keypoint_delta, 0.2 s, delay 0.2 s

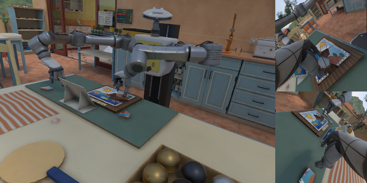R -438 370 964, 0 100 -1, 90 0 -44, 41, tips 12 11 134, 16 90 136, 7 47 80, -11 43 71. L -59 361 878, -8 99 8, 66 11 -74, 33, tips 13 -14 134, 16 -79 136, 7 -48 68, -11 -46 61. Base. Camera 444, 3 37 93, 100 -8 0

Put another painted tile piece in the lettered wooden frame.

R429513524500500503506498496t500500500i500500500m500500500r500500500 L461505545487499515539501510t500492499i501509498m500500501r500501500 B500500500
